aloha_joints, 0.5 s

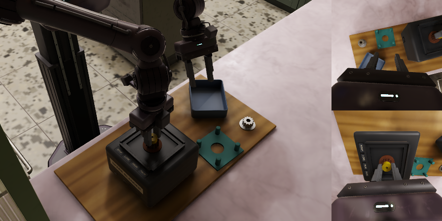R joints 113 13 -128 78 -63 28 -32, 566 -95 170, 0 0 -100, -11 99 0, 25. L joints 117 43 -119 117 -55 -11 -36, 528 126 207, 46 -15 -88, -30 -95 0, 47. Torso joints 867. Base. Camera 1005 -466 904, -49 46 -74, 68 73 1
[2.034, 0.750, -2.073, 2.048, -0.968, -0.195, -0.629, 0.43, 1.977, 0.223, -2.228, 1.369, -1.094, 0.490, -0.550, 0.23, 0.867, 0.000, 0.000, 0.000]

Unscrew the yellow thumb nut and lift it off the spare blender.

[2.037, 0.750, -2.072, 2.047, -0.971, -0.191, -0.629, 0.43, 1.990, 0.234, -2.236, 1.391, -1.074, 0.492, -1.587, 0.00, 0.866, 0.000, 0.000, 0.000]
